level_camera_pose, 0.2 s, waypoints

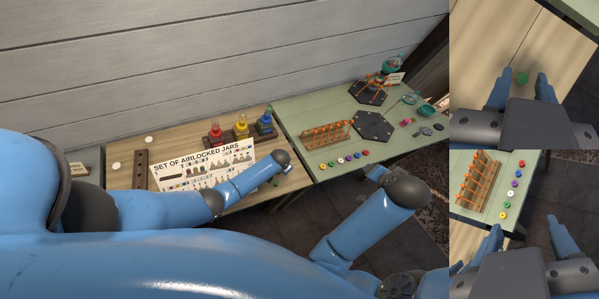R 515 571 235, 46 74 48, 71 1 -70, 68. L 281 812 381, 33 90 28, 64 0 -77, 38. Base. Camera 887, 0 86 51, 100 0 0
R629643309546574548571501430068 L570703345533590528564500423038 B500500500

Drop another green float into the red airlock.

hold
